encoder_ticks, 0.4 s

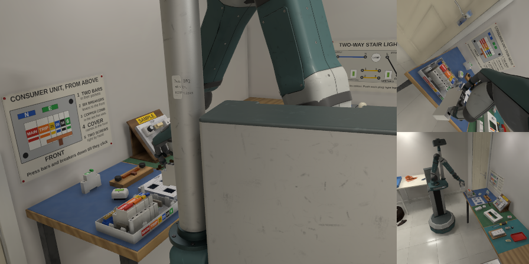R joints -62 11 135 -5 -25, 272 397 202, 26 -4 -96, 15 99 0, 25, tips 14 19 124, 16 72 126, 7 45 63. Torso joints 689. Base. Camera -520 -63 586, 86 41 -31, 41 -91 -6
1343,2168,3585,1990,1766,25,14,19,124,16,72,126,7,45,63,689,0,0,2048

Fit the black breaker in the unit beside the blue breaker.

1344,2252,3493,1994,1773,10,17,47,116,19,45,117,7,45,63,689,0,0,2048
